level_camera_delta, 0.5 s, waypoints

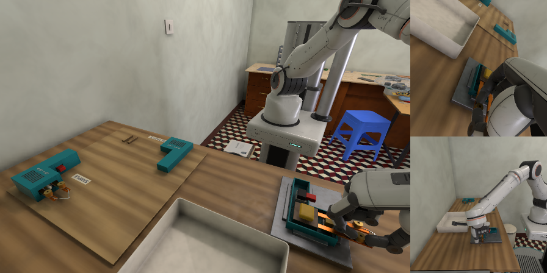R 321 391 238, 0 100 0, -84 0 55, 2, tips 24 49 154, 26 81 157, 9 64 89, -15 61 79, -32 60 72. Base. Camera 433, 0 51 86, 100 0 0

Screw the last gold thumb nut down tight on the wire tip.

R500500500500515500498t502508496i502492496m500500500r501500499l501500500 B500500500
